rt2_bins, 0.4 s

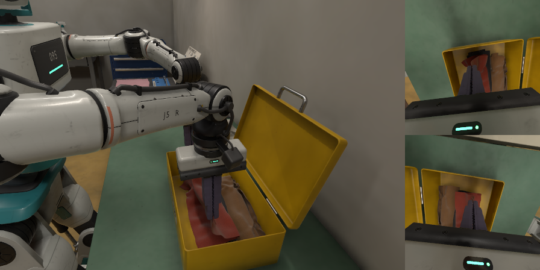R 504 -319 121, 6 0 -100, -100 -4 -6, 3. L 496 -84 121, 6 0 -100, 100 4 6, 3. Base. Camera 398 -687 511, 19 87 -46, 98 -20 3

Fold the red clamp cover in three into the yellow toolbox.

0 121 128 120 128 133 128 249 120 128 120 128 132 128 255 128 128 128
